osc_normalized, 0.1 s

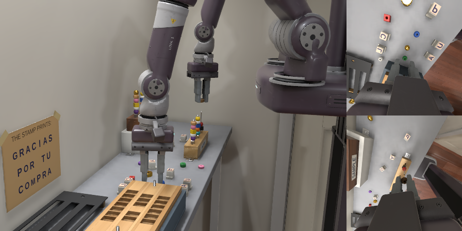R 327 -153 163, 0 0 -100, -87 -49 0, 16. L 388 313 55, 0 -1 -100, -99 -17 0, 26. Base. Camera 182 1201 424, 17 -96 -23, -98 -18 2

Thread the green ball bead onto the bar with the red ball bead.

[-0.001, 0.001, -0.010, 0.000, 0.000, 0.000, 0.74, 0.000, 0.000, 0.000, 0.000, 0.000, 0.000, 0.44, 0.000, 0.000, 0.000]
